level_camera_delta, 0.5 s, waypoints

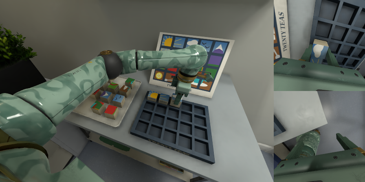R 366 370 -31, 0 100 0, 87 0 -50, 110. L 194 385 335, -1 100 -1, -36 -1 -93, 44. Base. Head 30 45. Camera 449, 0 71 71, 100 0 0

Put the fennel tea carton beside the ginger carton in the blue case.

L500522500500500500515
